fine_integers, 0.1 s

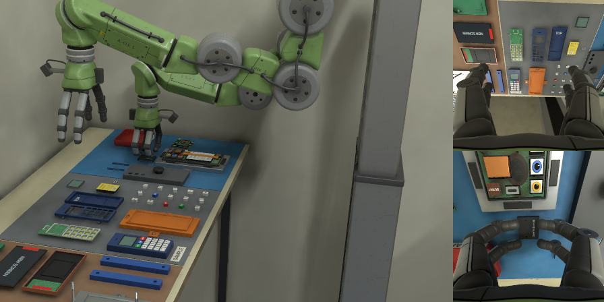R 532 -147 878, 1 0 -100, 0 100 0, 25, tips 18 -21 130, 18 21 130, -18 21 130, -18 -19 130. L 542 284 1110, 0 0 -100, 0 -100 0, 126, tips 18 74 147, 18 -74 147, -18 -74 147, -18 74 147. Base. Camera -27 1606 1616, 17 -92 -37, -98 -20 4
53232,-14745,87820,65,31351,58,2519,1843,-2054,13029,1842,2065,13028,-1842,2137,13035,-1842,-1932,13040,54240,28370,110984,-31411,-4,42,12610,1842,7400,14657,1842,-7408,14653,-1842,-7408,14653,-1842,7408,14653,0,0,0

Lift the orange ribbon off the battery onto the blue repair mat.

50859,-14981,90738,66,31369,49,2037,1843,-1929,13029,1842,1565,13028,-1842,1637,13035,-1842,-1532,13040,54232,28376,110986,-31405,-5,41,12610,1842,7401,14657,1842,-7409,14653,-1842,-7409,14653,-1842,7409,14653,3,-1,-1
